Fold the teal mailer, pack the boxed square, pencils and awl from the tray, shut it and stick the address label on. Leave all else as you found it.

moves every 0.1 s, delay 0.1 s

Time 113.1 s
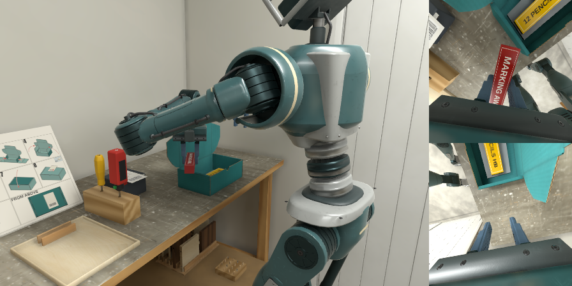C516 R530578598500600500418500558040e603533586 L480592511500600500600500498030e450549440

L521507550500518500500
L521508551501518500500
L520510550501518500500
L519510551501518500500
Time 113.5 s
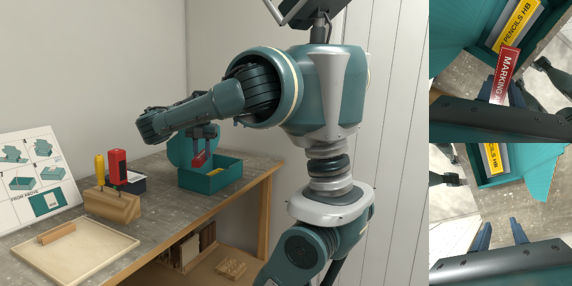C516 R530578598500600500418500558040e603533586 L489595532500600499596500472030e458548462

L519512550501518500500
L518516548501518500500
L515523542501516500500
L509534527501510500500
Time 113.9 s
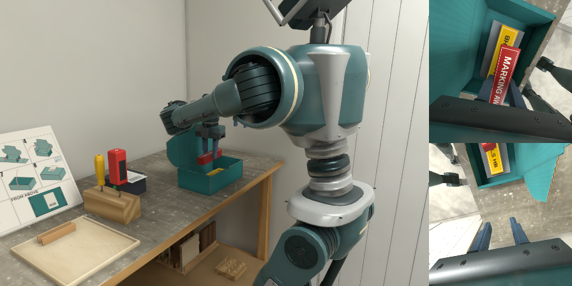C516 R530578598500600500418500558040e603533586 L497601553500600499585500448030e471547480

L502542511501504500500
L499537503
L498525500500500500516
L500512500
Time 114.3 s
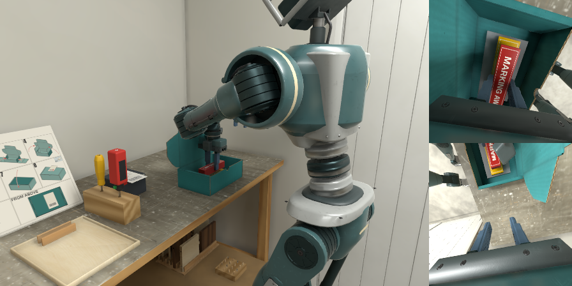C516 R529578598500600500418500558040e603533586 L498616558500600500582500442030e481551486

hold
hold
hold
hold
R493498502498500501494 L500478498
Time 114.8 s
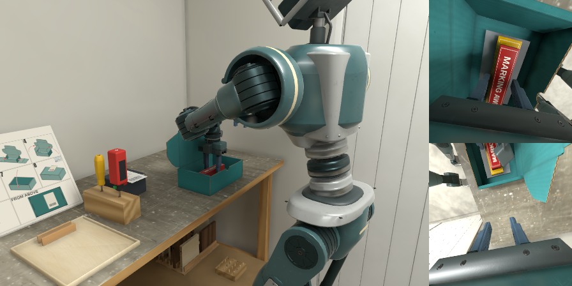C516 R530578598500600500418500558040e603533586 L498618558500600500582500442046e482552486

R486496504496500502500 L499456494500500500488
R482495505496500503500 L492449485
R482496504496500503500 L486456475
R482496505496500503500e484497500 L481461468
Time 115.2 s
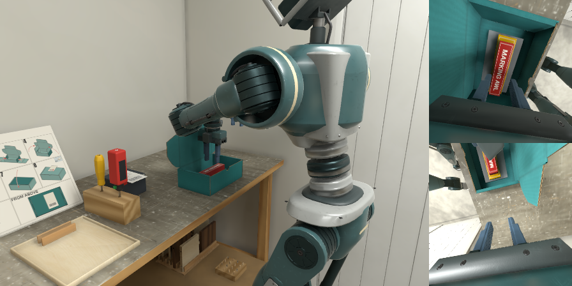C516 R525577599498600496418501558034e598533586 L497604555500600500582500442035e475548483

R482496505496500502500e483494500 L478464465500500499500
R482496505496500502500e483496499 L474466465501500498500
R482496504496500503500 L471468467503500497500
R483496505496500503500 L467470470505500496500
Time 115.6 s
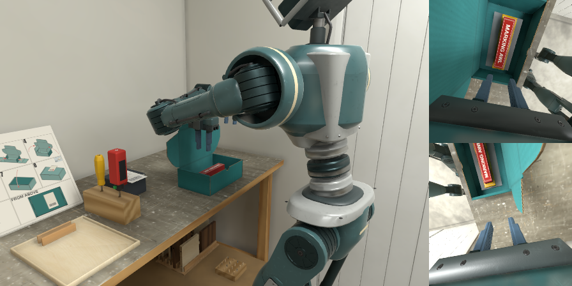C516 R517576601495599490418502558034e591531585 L488588541500600501582500442034e462544471

R483496505497500503500 L463472474506500494500
R482495505497500503500 L458475482507500493500
R482496504496500503500 L456479492508500493500
R483496505496500502500 L456488510507500494500
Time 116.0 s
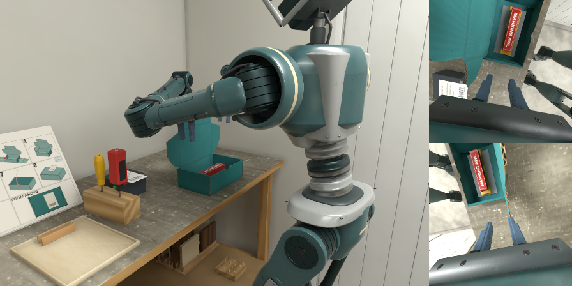C516 R510574603491598484418501557034e584531584 L473576531508599511582500442034e452541455

R484497505497500502500 L460496524505500495500
R489498504498500502500 L476500521503500497500
L492501509501500499500
hold
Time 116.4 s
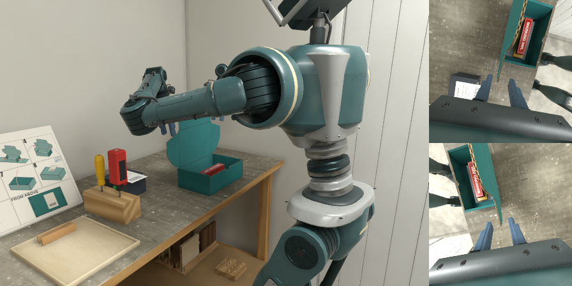C516 R504573605488597479418502557034e576529582 L457573537516597519582498442034e451539454

L500500500
R500502499 L500502501
R499513497 L502513503
R497525495 L504525505e503508501
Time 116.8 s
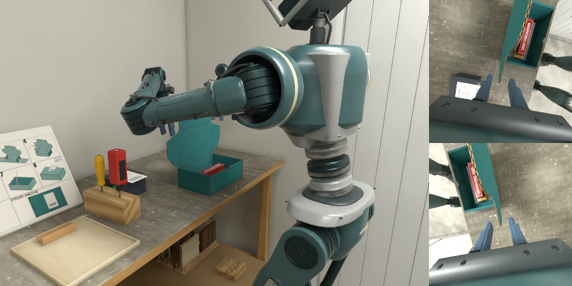C516 R503573605487597479418502557034e576530582 L457573537515597519582498442034e451539454

R496532494 L505532507
R496530494 L504530507
R498518496 L503519504
hold
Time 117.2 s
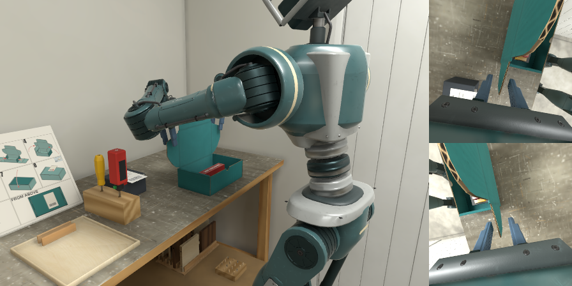C516 R502584603488597479418502557034e576535581 L459585540515597518582498442034e453544455

R500500500
R500500500500501500466 L500500499500500500466
hold
L500500500
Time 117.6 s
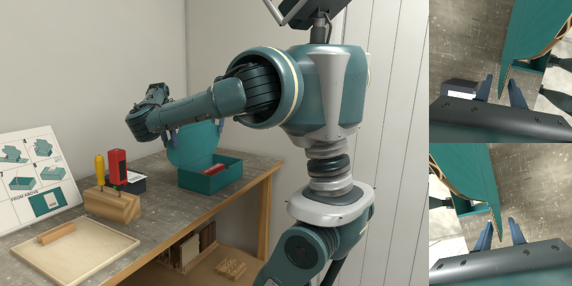C516 R502586602487597479418502558030e576536581 L459586540515597519582498442034e453544455

hold
hold
hold
hold
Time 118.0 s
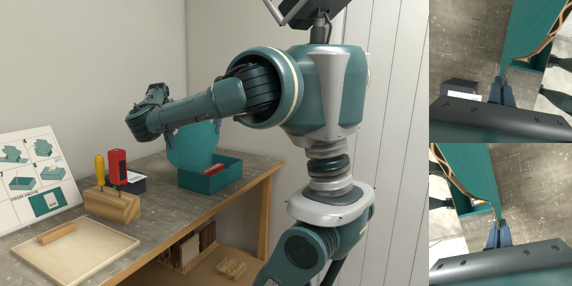C516 R502586602487597479418502558003e576536581 L459586540516597519582498442003e453544455

hold
R504500497501511501500 L504500498501489501500
R507500494501521501500 L508500496502478502500
R509500492501526502500 L511500495502473503500
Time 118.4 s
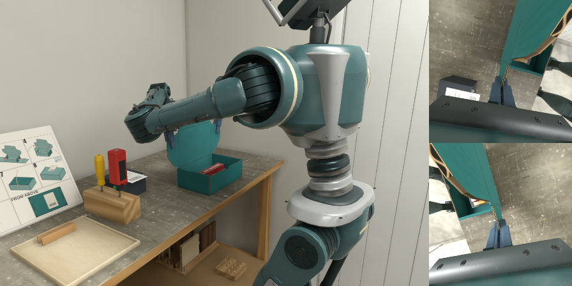C516 R503586601484597482425500566002e579536582 L460586539513597521587499451002e453545455

R508501491501527502500 L511501496502473502500
R507501491500527502500e526503503 L511501496502474502500
R507501490500527502500e523502502 L511501497502474501500
R506501490500527502500e519502501 L511501498503473501500
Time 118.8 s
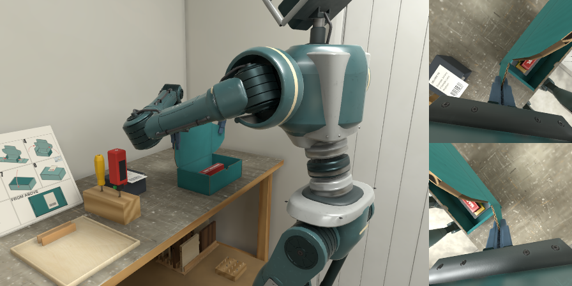C516 R506586598475596492455496589002e591539584 L465587537500597526599503487002e453548451

R505502489499527502500e517503500 L511501499503473501500
R504502489499527502500 L511502500503473501500
R504502489499527502500 L511502501504473501500
R504503488500526504500 L513503501505474503500
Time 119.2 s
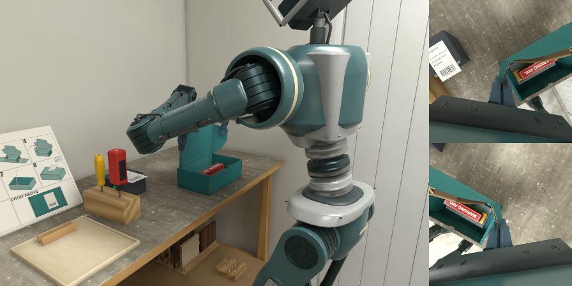C516 R508586593469595503493494600002e599540584 L469587537488595528596505527002e454551452

R505504488501525507500 L514504500507475504500
R505505487501525508500 L514505500509475505500e509510507
R504506487500525509500 L513505500509475505500
R503506488499525509500 L513506501510476504500
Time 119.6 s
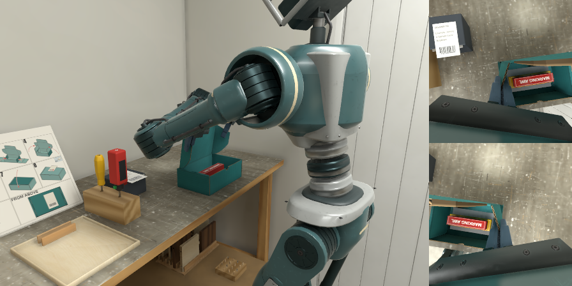C516 R510588588461590518530493595002e605543583 L475588537471591530580506560002e458556455

R503507488499524510500 L512506502511477504500
R505509489501521512500 L512508501512480506500
R507512490503516515500 L512511498514484510500
R509516491508509518500 L512515495515491515500
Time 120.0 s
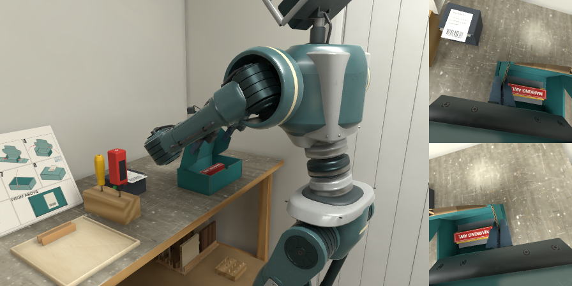C516 R511590583453582534559500581002e609548581 L480591538454582533557499582002e464562459

R511519493512504520500 L511518493515497519500e507513494
R511521494514501520500 L509520492514500521500e506512494
R510522496515499520500 L508521492514501521500e508512495
R509522498516498518500 L505522493512502522500e510512497
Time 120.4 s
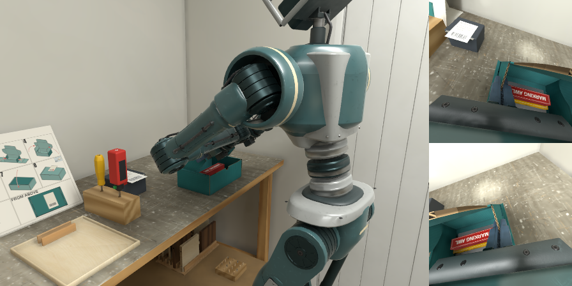C516 R515598580433556549561504579002e621556575 L484598535432557546554496584002e468568457

R508520500516497515500 L504520494510503521500e509510498
R504509502508497504500 L500509496502503510500
R500496504498498491500 L496496499493502496500
R497487505492499485500 L494487501489502488500
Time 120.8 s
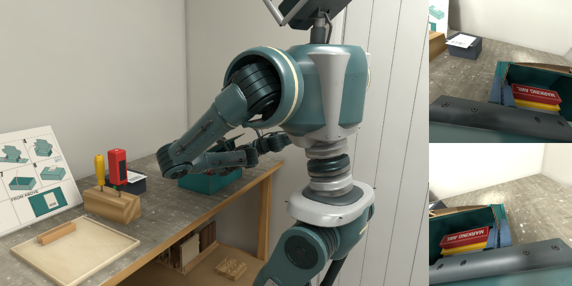C516 R517603579424538553557499582002e629562568 L486604533425538553558501581002e471571457

R497486505491499485511 L494486502489501487511
R498491504493500490500 L496491501492501491500
hold
R499499500 L500499500
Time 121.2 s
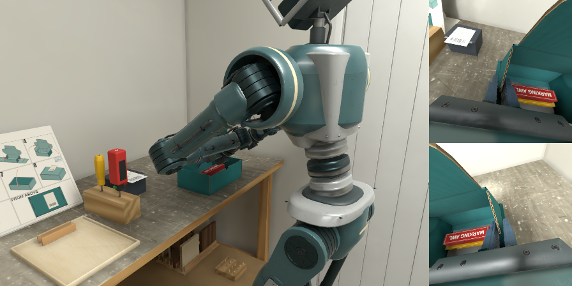C516 R516599580432556547556498583013e625555574 L484599534433556548560502580013e467568455

hold
hold
R513486493496498493500 L507493495498500496500
R524473486494495486487 L514485490495500493500e499496504
R521472491499489485500 L516481487494500491500e499496505
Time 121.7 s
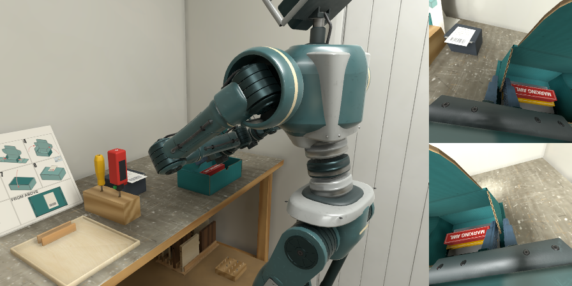C516 R518597579434559545555498583013e626553575 L485598533434558548560502580013e467567455

R510481502505482487500 L513483487494500490487e498498502
R504486510508478489500 L505487487496500488500e495499493
R502487512509478491500 L498489486498500487500
R502488512510478491500 L494491485499500487500
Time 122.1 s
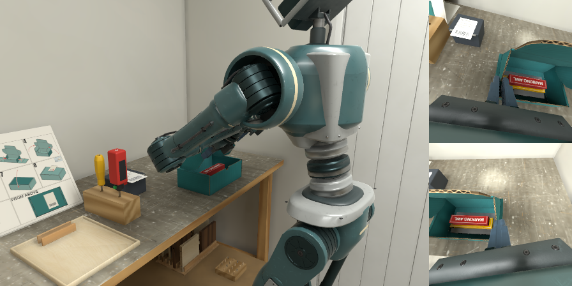C516 R524587579438570534534485593000e630541578 L490591528444570543560499580003e465566455

R502489513510478490500 L493492486499500487500
R501493515509478489500 L494492487499500487500
R499498517507479487500 L494490487499500487500
R495508521504481484500 L495487488498500487500
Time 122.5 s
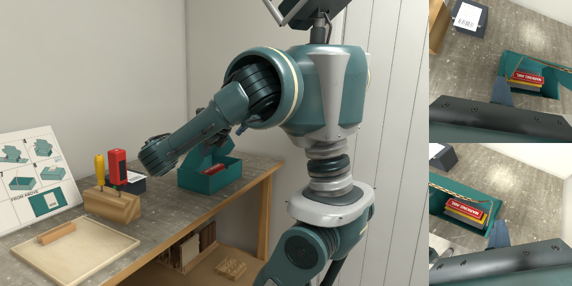C516 R524583585439575525500469595000e632534579 L488587522458580543559488580000e461566446

R492516524501483481500e469500512 L497484490497500487500e492492491
R491521526500484479500 L501480495496500490500e491485504
R491522527500485479500 L505476500495501492500e490478515
R491523527500486479500 L508474502494501494500e491474522
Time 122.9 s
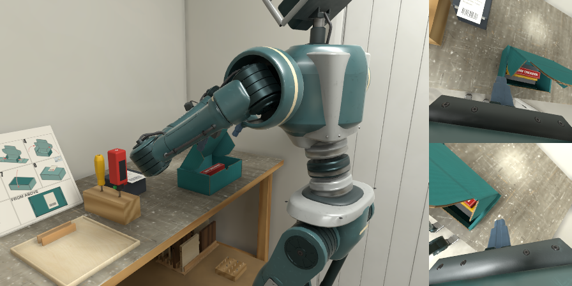C516 R522589595456589513468471590000e620534583 L487580517473588540557481580000e458562443

R490522527500485479500 L509474504493501495500e492472524
R485520526499484480500 L510476507494501496500e495472525
R479520523499483482500 L511478509495501497500e497472524
R469517516499481486500 L513482512497502499500e500474524
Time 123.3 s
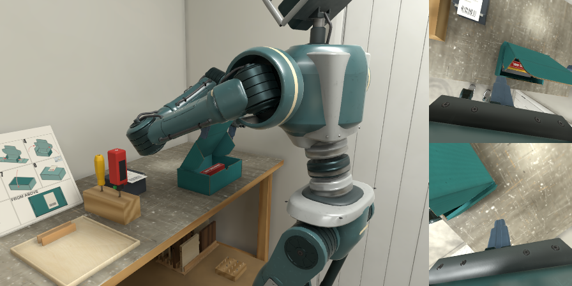C516 R517598606482598505442485580000e599536585 L490570519481593532557484581000e454551452

R460513509499481490500 L514486515e502475523
R456510495499484493500 L515490518501501502500e503477522
R456507480500488496500 L516493521503501503500e505477522
R460505467501493498500 L517496522503502504500e507477522
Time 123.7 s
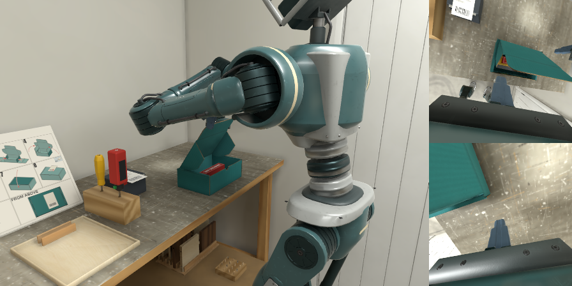C516 R502604609499600500422499563000e570537578 L496563525481594530558486580000e455540462

R465502460 L517497522504502504500e509478521
R471504458 L517497522504501504500e509477520
R475508459 L517497522504501504500e512478521
R486517469 L517497523504501504500e513483520
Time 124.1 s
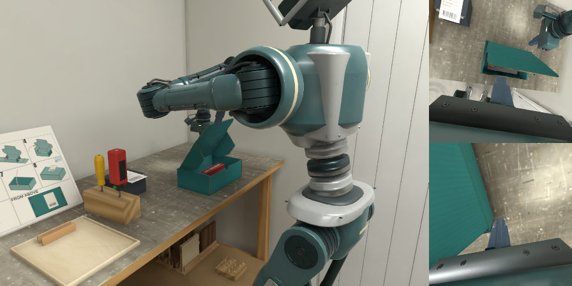C516 R487605593500600500418500558000e557538571 L503562535477591535561486578000e458530471

R499525482 L517497523504501504500e517489521
R507528492 L517497523504501504500
R507525496 L517497522504502504500
R504515497 L511499514
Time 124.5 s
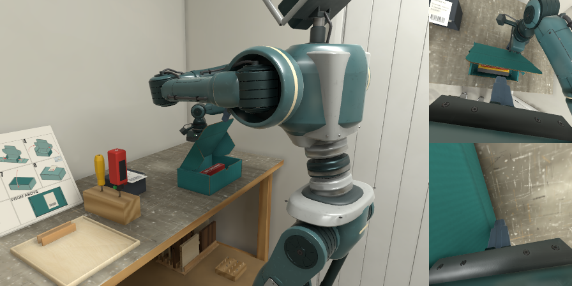C516 R484614584500600501418500558000e555543568 L510561545471587540563485577000e465525480

L505499506
R501502499 L500499501501500500500
hold
L500500500
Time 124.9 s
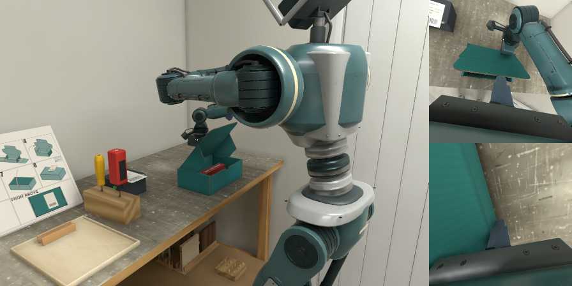C516 R485618584500600500418500558000e556544568 L513560548470585542564485576000e468524484

L500501500500500501500
L499503501504500506500
L499506501509500513500
L499508501512500517500
